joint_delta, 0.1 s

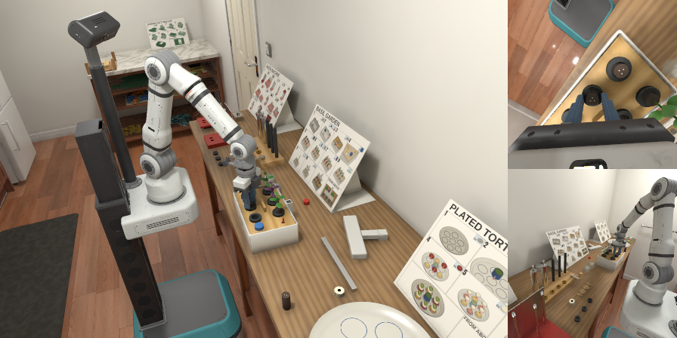R joints 46 14 124 0 42 2, 341 -296 107, 0 0 -100, 75 67 0, 33. Torso joints 511. Base. Camera 87 -1404 920, 21 83 -51, 95 -30 -10

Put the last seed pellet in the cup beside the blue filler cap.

R500500500500500500500
